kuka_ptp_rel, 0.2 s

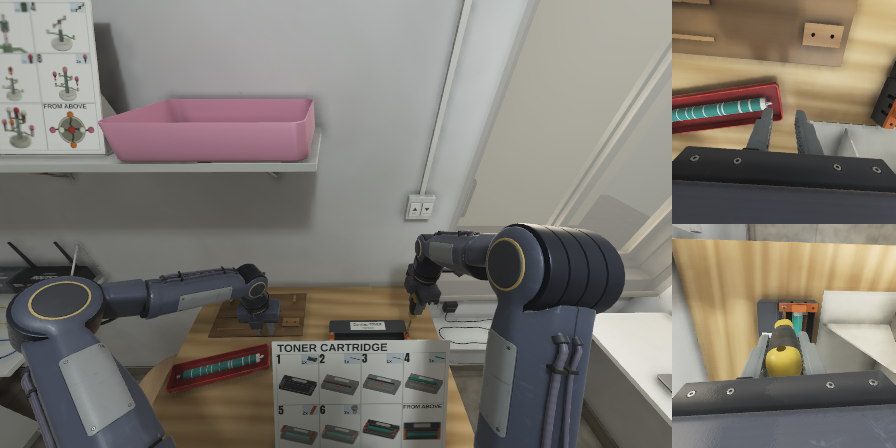R joints -19 36 -28 94 -5 53 83, 495 -238 208, 0 0 -100, -99 -12 0, 32. L joints 35 50 47 104 -66 62 -133, 464 213 128, 0 0 -100, 1 -100 0, 26. Torso joints 592. Base. Camera 61 0 821, 81 0 -59, 0 -100 0

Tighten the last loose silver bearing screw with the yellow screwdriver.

R: PTP_REL {A1 0.15, A2 -0.05, A3 0.23, A4 0.01, A5 -0.10, A6 0.00, A7 -0.66}
R: GRIP(0.0)
